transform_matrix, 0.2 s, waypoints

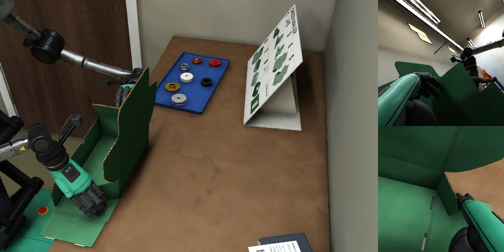R 488 -145 818, -29 32 -90, 87 -29 -39, 96, tips 15 -35 107, 21 129 108, 4 129 109, -12 130 105, -30 124 84. L 518 126 872, 15 -88 -44, -9 43 -90, 87, tips 15 2 125, 22 -104 121, 3 -95 125, -12 -97 122, -28 -98 106. Base. Camera 952 -808 1656, -18 75 -64, 97 23 0
right matrix: 0.387 0.874 -0.294 0.488 0.901 -0.292 0.319 -0.145 0.193 -0.389 -0.901 0.818; gripper: 0.096; thumb: 0.015 -0.035 0.107; index: 0.021 0.129 0.108; middle: 0.004 0.129 0.109; ring: -0.012 0.130 0.105; little: -0.030 0.124 0.084
left matrix: -0.984 -0.087 0.155 0.518 -0.178 0.432 -0.884 0.126 0.010 -0.898 -0.440 0.872; gripper: 0.087; thumb: 0.015 0.002 0.125; index: 0.022 -0.104 0.121; middle: 0.003 -0.095 0.125; ring: -0.012 -0.097 0.122; little: -0.028 -0.098 0.106
base: 0.000 0.000 0.000

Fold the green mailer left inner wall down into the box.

right matrix: 0.386 0.875 -0.293 0.488 0.902 -0.292 0.317 -0.145 0.192 -0.387 -0.902 0.815; thumb: 0.016 -0.031 0.110; index: 0.021 0.128 0.108; middle: 0.005 0.129 0.109; ring: -0.012 0.129 0.105; little: -0.031 0.125 0.084
left matrix: -0.992 -0.071 0.100 0.518 -0.122 0.510 -0.851 0.107 0.010 -0.857 -0.515 0.865; gripper: 0.086; thumb: 0.015 0.003 0.125; index: 0.021 -0.099 0.123; middle: 0.004 -0.096 0.125
